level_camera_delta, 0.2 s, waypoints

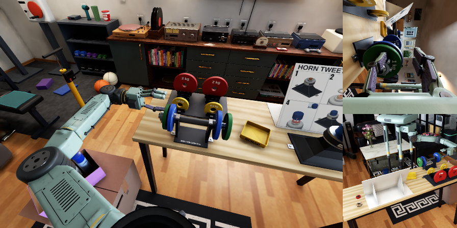R -40 397 480, 98 0 -22, 1 -100 1, 66. Base. Camera 1351, 0 70 72, 100 0 0

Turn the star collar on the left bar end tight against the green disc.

R495480476499500500499 B500500500
